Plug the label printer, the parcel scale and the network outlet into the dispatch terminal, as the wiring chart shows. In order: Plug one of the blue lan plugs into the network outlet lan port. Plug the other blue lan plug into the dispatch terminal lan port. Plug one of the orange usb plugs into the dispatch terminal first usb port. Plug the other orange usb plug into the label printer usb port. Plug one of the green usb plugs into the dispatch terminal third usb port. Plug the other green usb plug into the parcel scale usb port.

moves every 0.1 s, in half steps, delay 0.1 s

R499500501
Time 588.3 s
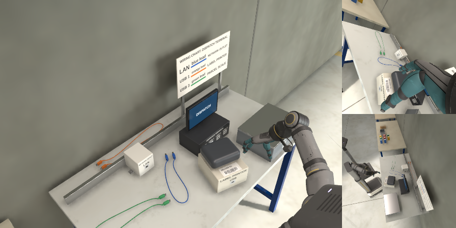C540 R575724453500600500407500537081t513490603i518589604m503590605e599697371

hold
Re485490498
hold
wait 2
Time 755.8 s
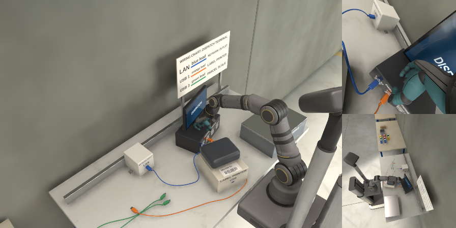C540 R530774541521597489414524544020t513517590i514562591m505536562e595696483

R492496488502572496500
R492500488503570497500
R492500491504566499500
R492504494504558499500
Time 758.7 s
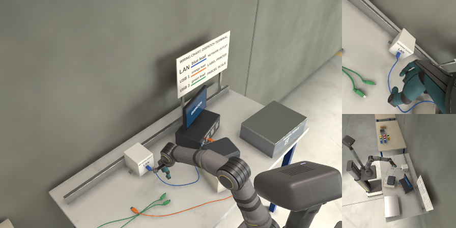C540 R480774467513597481458523588020t513517590i514562591m505536562e542695406

B492539501
B494529500
B496519500
B499510500
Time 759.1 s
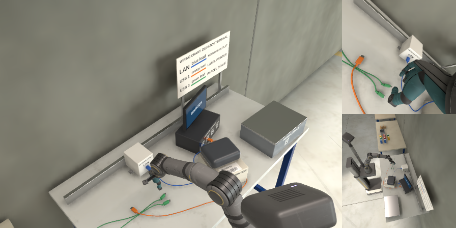C540 R471774454513597481458523588020t513517590i514562591m505536562e532695391

B500511500
B500522500
B500533500
B500533500
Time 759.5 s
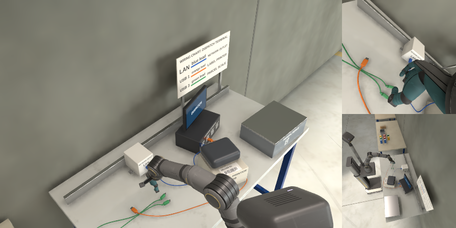C540 R467774450513597480458524588020t513517590i514562591m505536562e529695388

B500521500
hold
hold
hold
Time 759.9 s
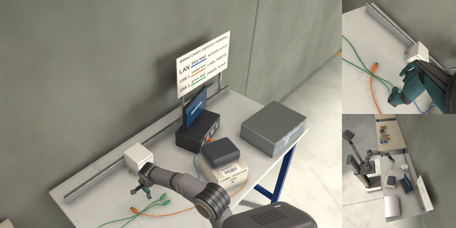C540 R462774445513597480458523588020t513517590i514562591m505536562e522695382

hold
hold
hold
R497502500501512501500
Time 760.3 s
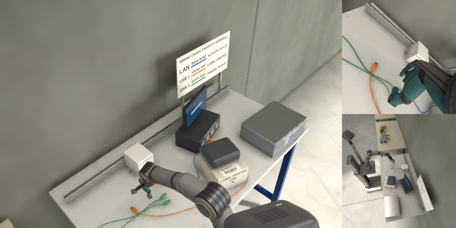C540 R462774445513597480458523588020t513517590i514562591m505536562e522695382

R492506500503524503500
R486512497504540504500
R480516496507550507500
R473522495508558509500
